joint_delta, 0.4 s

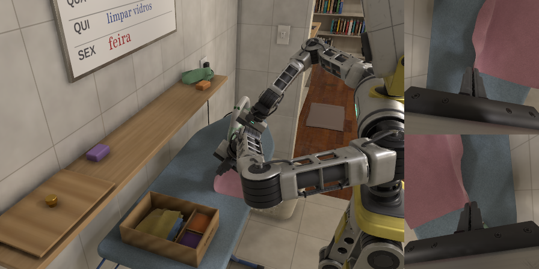R joints 103 48 -125 115 -123 43 -7, 488 -170 967, 49 20 -85, 87 -5 49, 2. L joints 81 32 -97 106 52 -62 -12, 496 43 968, 47 -23 -85, -87 5 -49, 2. Torso joints 485. Base. Camera 236 941 1653, 30 -81 -50, -94 -33 -2

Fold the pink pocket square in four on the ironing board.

R484546504588421539559502 L483523492595441458570502
